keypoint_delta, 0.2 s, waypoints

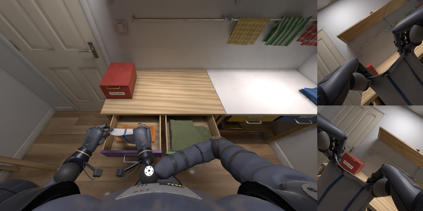R -105 517 238, -19 72 67, -20 -69 69, 0, tips 13 42 124, 22 51 126, 3 51 125, -13 47 122, -27 49 110. L -254 519 238, 19 72 67, -20 69 -69, 0, tips 15 -40 125, 22 -52 126, 3 -51 126, -12 -47 122, -27 -49 109. Base. Head 0 52. Camera 830, 0 79 62, 100 0 0

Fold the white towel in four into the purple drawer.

R499510504500501500500501500t506535480i497478489m501490495r500501500l500500500 L500510504501500498501501498t505461478i497524489m502511494r500499500l500499500
